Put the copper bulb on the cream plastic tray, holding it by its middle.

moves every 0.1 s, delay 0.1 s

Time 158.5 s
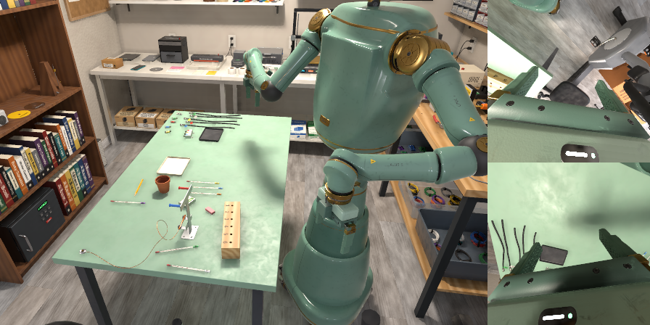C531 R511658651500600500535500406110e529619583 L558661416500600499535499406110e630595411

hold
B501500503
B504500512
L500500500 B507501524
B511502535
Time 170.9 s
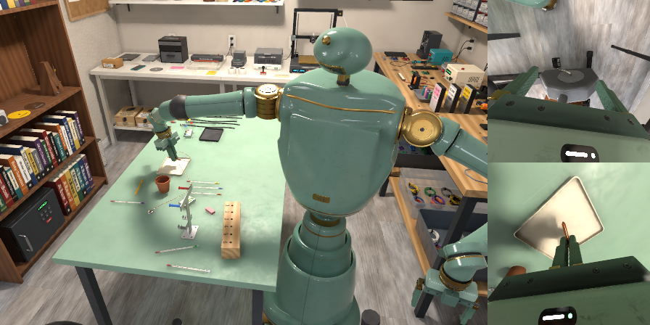C531 R419703587523597501553487583004e445617536 L633709392500600499590499456110e691632429

hold
hold
hold
hold
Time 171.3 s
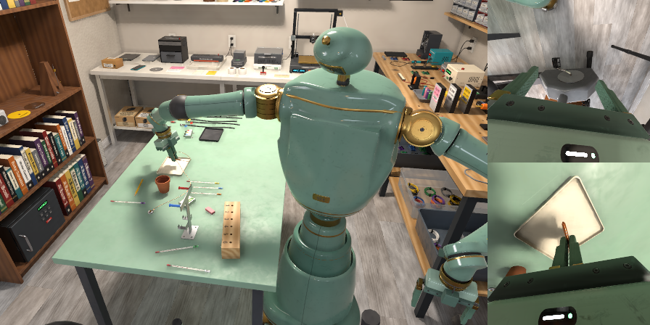C531 R419703587523597501553487583004e445617536 L633709392500600499590500456110e691632429

hold
hold
hold
hold
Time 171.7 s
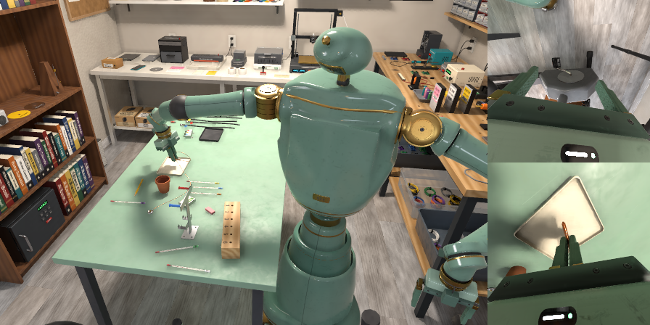C531 R419703587523597501553486583004e445617536 L633709392500600499590500456110e691632429

hold
hold
hold
hold
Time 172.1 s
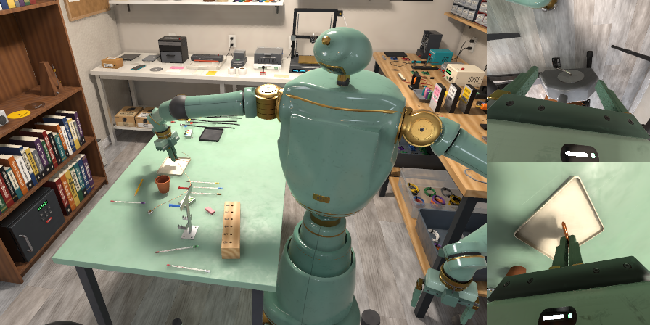C531 R419703587523597501553487583004e445617536 L633709392500600499590500456110e691632429

hold
hold
hold
hold
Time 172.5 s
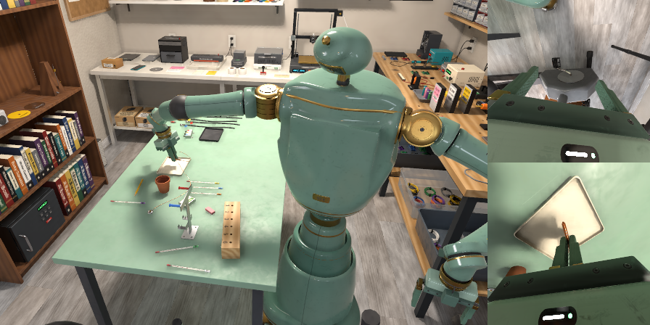C531 R419703587523597501553487583004e445617536 L633709392500600499590499456110e691632429

hold
R498510499498500497500
R496519498497501495500
R496516500498501497500
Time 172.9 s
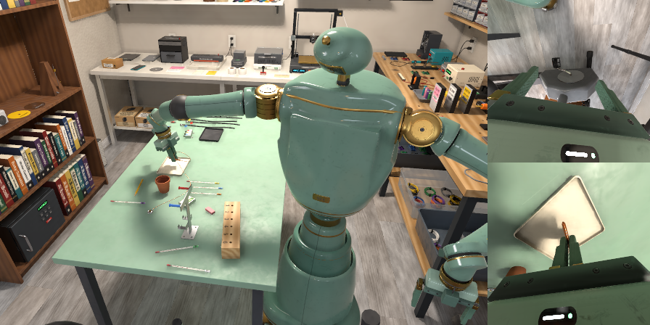C531 R419705587525597500553486584004e445618538 L633710392500600499590500456110e691632429

R498509501
R500504500e501507501
hold
hold
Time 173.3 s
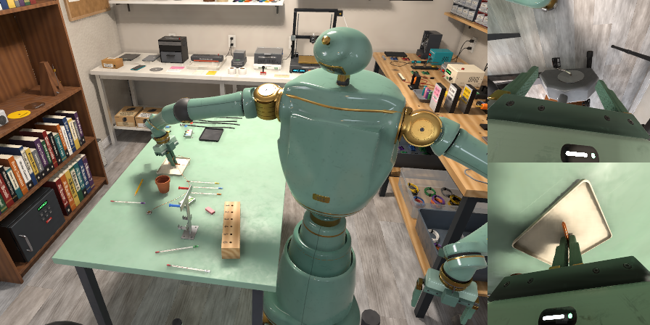C531 R418710587528596498554486583004e447623542 L633710392500600499590500456110e691632429

hold
hold
hold
R500499500499500499510
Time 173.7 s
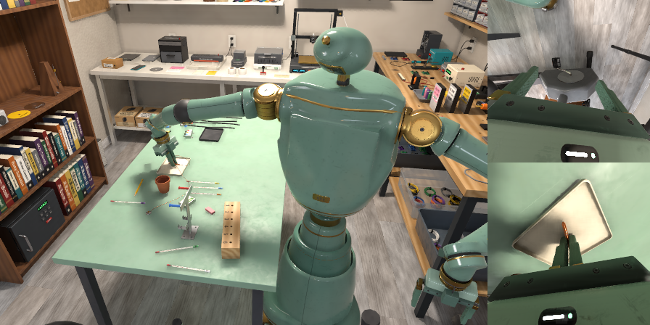C531 R418710587528596498553486583004e447623542 L633709392500600499590499456110e691632429

R499498500499499499517
R498489501
R496478500500500500508
R492464500
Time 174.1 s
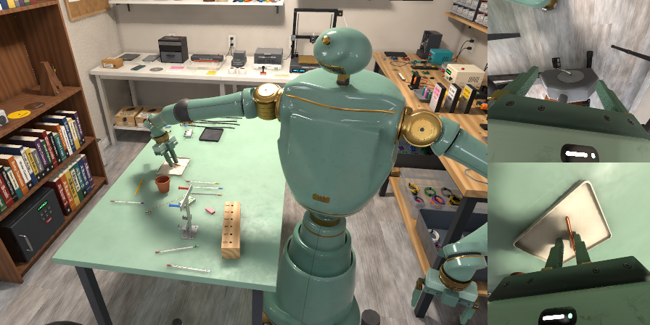C531 R417709587529596497553487584021e447623543 L633709392500600499590499456110e691632429

R490453501500500500505
R490448502
R491452501
R495470501
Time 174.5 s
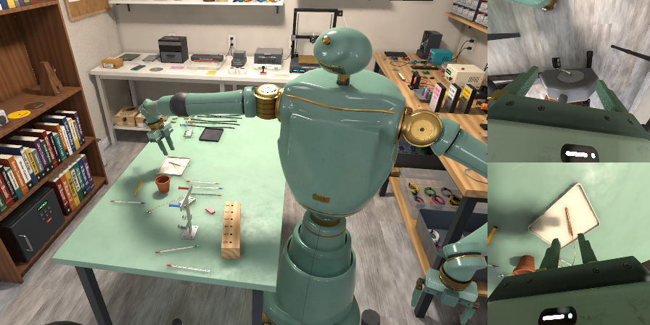C531 R413690587528596498553487584034e445614539 L633710392500600499590499456110e691632429

R498489500
R500499500
hold
R502500499
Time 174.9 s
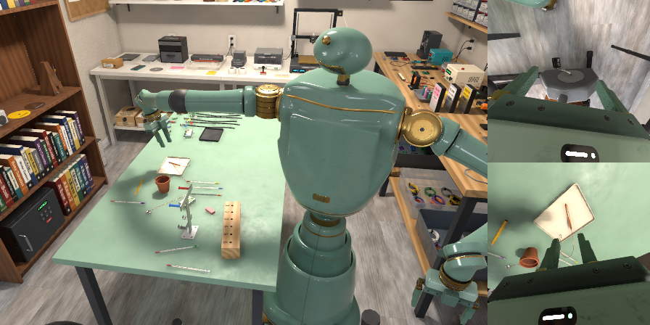C531 R411682587528596498553487584034e445612538 L633710392500600499590499456110e691632429

R510499492499499500500
R520499483499496501496
R531498474499494502500e498490450
R539497467499493502497e502489443
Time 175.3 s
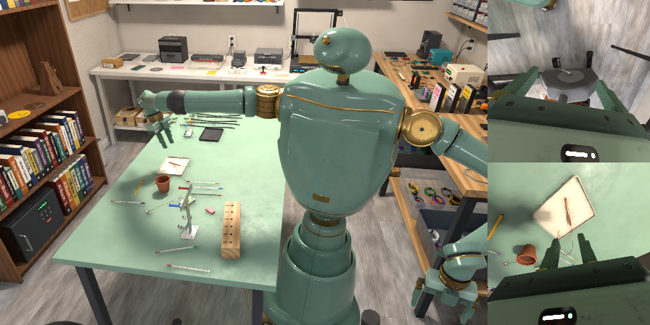C531 R416682584527596497551488585030e444610531 L633709392500600499590499456110e691632429

R543496465499493502500
R543497465498492501497
R542498465498492501500
R543500464498492502500
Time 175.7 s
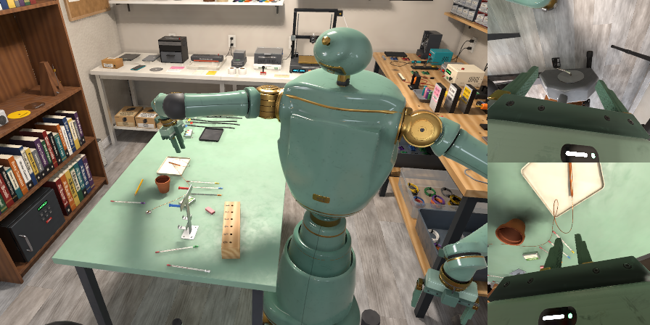C531 R432681570523597499542491590024e446604509 L633710392500600499590499456110e691632429

R542503463498492502500
R541507463498492502500
R539512464499492502500
R539517464499491502497
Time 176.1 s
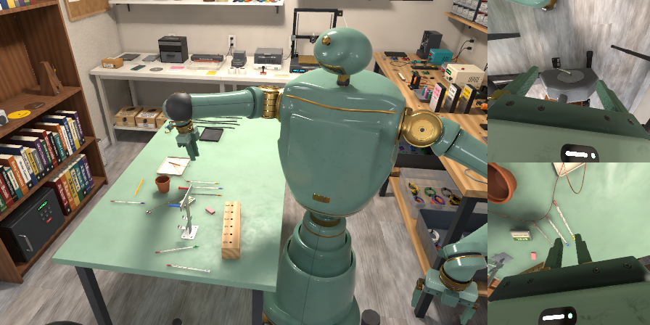C531 R450683555519598499531495595024e453599492 L633710392500600499590499456110e691632429

R537521466498491502500
R535524466498492502500
R532529468498492502500
R529531472498492502500
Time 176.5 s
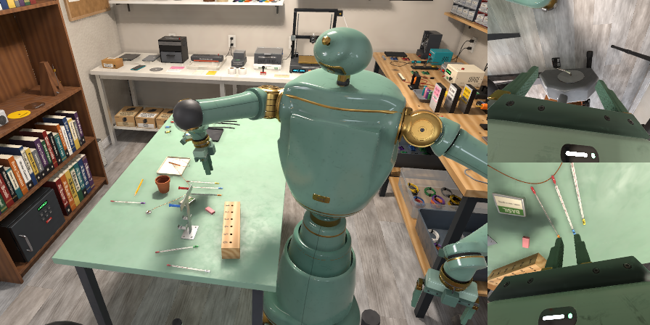C531 R465692540516599499519498598021e461600479 L633709392500600499590499456110e691632429

R523529479499494502500
R516523486499496502500
R509513492
R503505497
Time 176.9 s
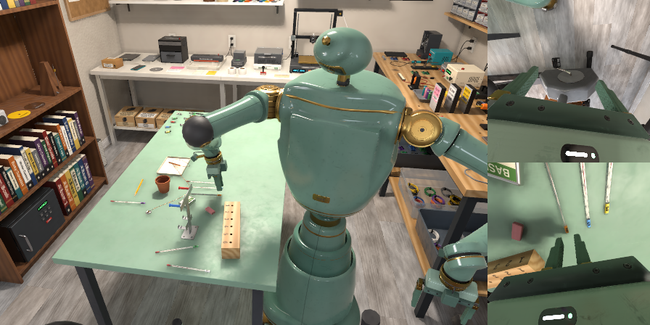C531 R475704530513599499510499600021e468610471 L633710392500600499590499456110e691632429

hold
hold
R486501502500499503500
R472503504500499506500
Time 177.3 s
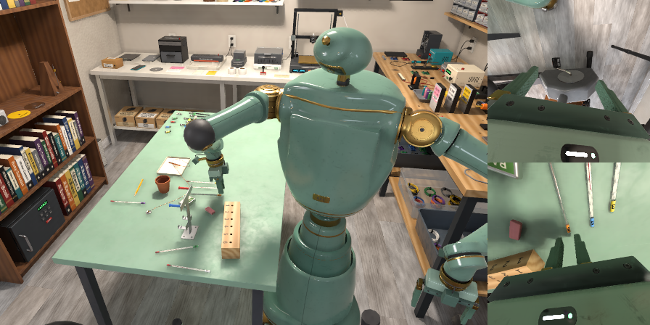C531 R476706530513599499509500600021e468611470 L633709392500600499590499456110e691632429

R465506506501500507500
R464509506501500507500
R473511504500500506500
R484511503500500504500
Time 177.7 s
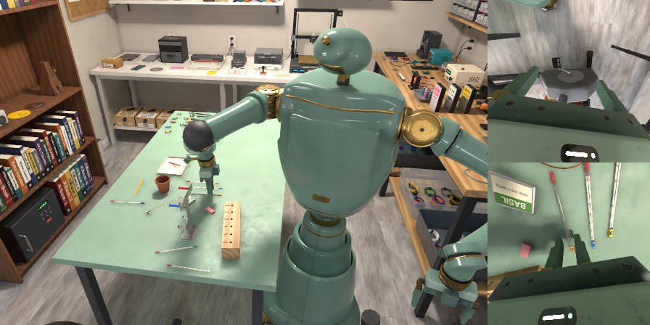C531 R463708531504600500509500600021e467613472 L633710392500600499590500456110e691632429

R493509502
R498506501
hold
hold
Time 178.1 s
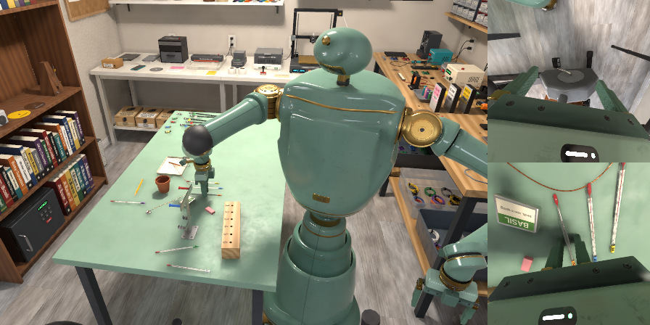C531 R458712532501600500509500600021e466617473 L633710392500600499590500456110e691632429

hold
R500499502
R500498505
R501498506
R501497505
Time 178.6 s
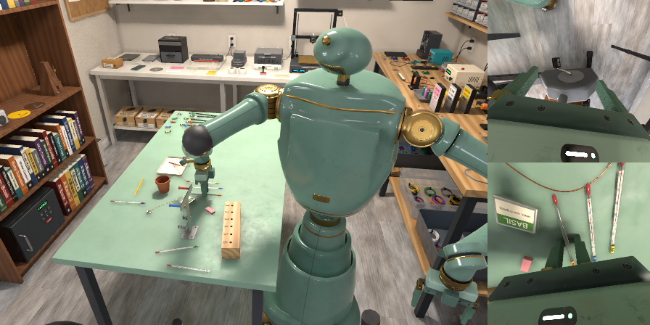C531 R458712533500600500509500600021e466617473 L633710392500600499590500456110e691632429

R501497504
R500498504
R500499504
R500498504
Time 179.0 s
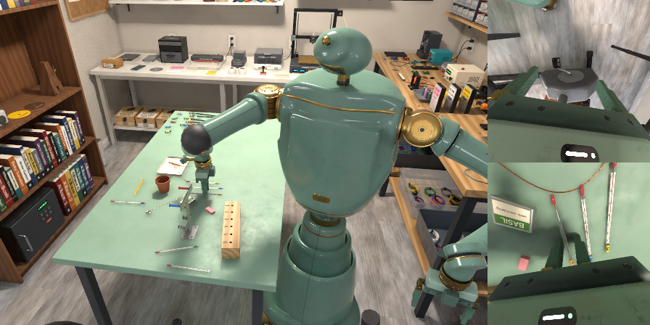C531 R459711535500600500508500600021e465617474 L633710392500600499590500456110e691632429

R501494503e497494502
R501491501e498491501
Re499493500
R500498500
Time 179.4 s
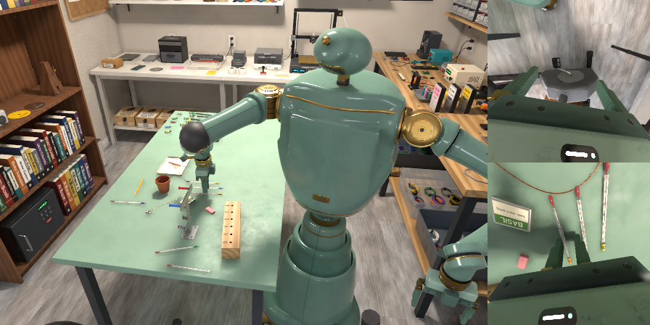C531 R459709536500600500508500600021e464615475 L633710392500600499590500456110e691632429

hold
hold
hold
R498485500
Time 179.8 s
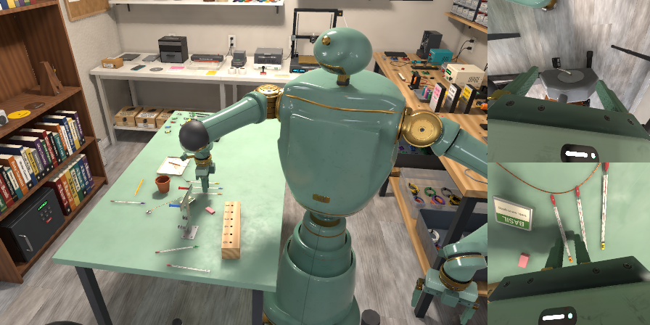C531 R459708536500600500508500600021e463615475 L633710392500600499590500456110e691632429

R497470501
R497460500
R496457500
R497463501
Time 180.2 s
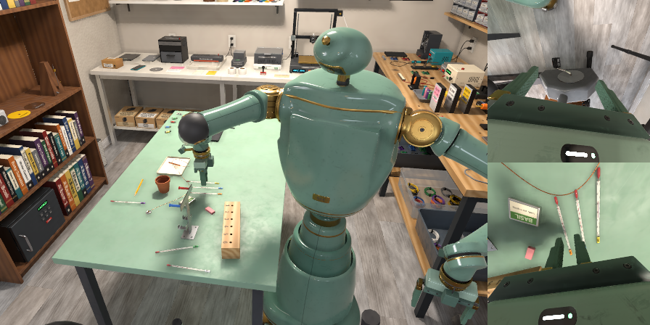C531 R458698536500600500509500600021e464606474 L633710392500600499590499456110e691632429

R498473501
R499486501
R499495500
Re499496503
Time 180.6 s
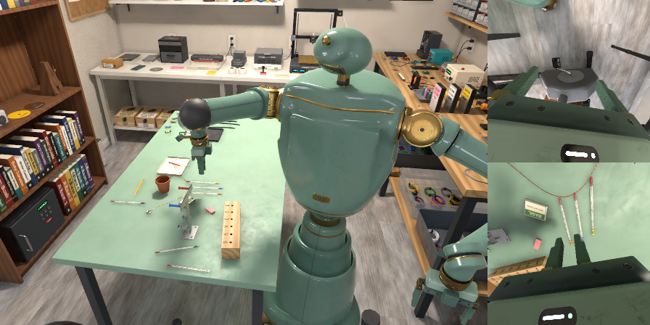C531 R457686536500600500509500600021e466596474 L633710392500600499590500456110e691632429

hold
hold
hold
hold
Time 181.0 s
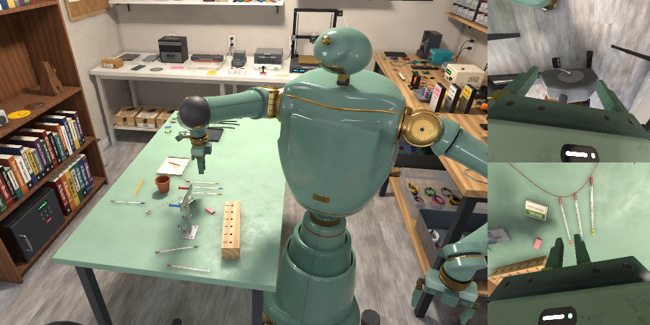C531 R457686536500600500509500600021e466595474 L633709392500600499590500456110e691632429

hold
hold
hold
hold
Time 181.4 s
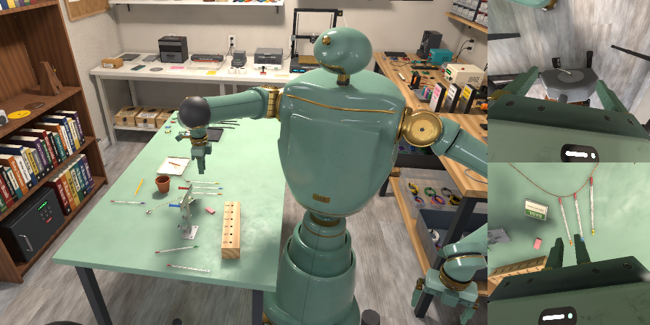C531 R457686536500600500509500600021e466595474 L633710392500600499590500456110e691632429

hold
hold
hold
hold
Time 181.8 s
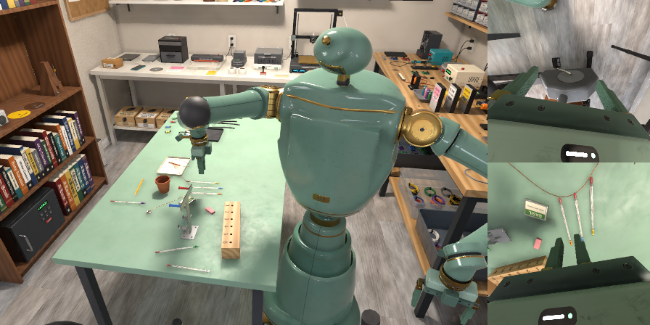C531 R457686536500600500509500600021e466595474 L633710392500600499590500456110e691632429

done
